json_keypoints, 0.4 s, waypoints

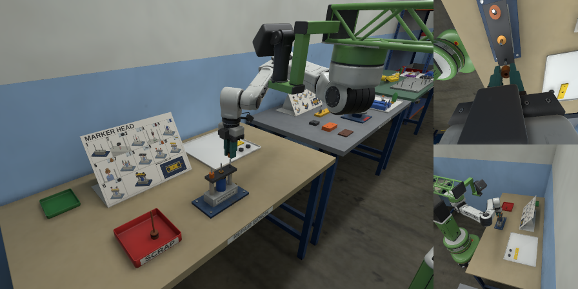R 617 237 999, 0 0 -100, 99 15 0, 19. Base. Camera -83 773 1484, 74 -50 -45, -56 -83 0
{"arm": {"points": [617.1, 237.2, 1118.9, 597.8, 234.6, 999.0, 636.1, 240.3, 998.9]}, "base": [0.0, 0.0, 0.000]}

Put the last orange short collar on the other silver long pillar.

{"arm": {"points": [616.6, 236.9, 1104.2, 606.6, 235.5, 984.2, 626.4, 238.4, 984.2]}, "base": [0.0, -0.1, 0.000]}
